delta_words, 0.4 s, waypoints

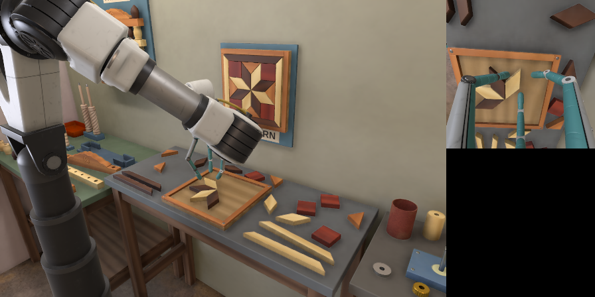R -69 515 967, 4 100 -2, 90 -3 43, 57, tips 0 -35 199, 30 17 199, -31 18 200. Base. Camera 563, -2 40 92, 100 4 0

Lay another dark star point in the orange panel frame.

R left 16 up 12 away 100 tipaway 4 cw 29 open 1t500499500i500500500m500499500 B500500500
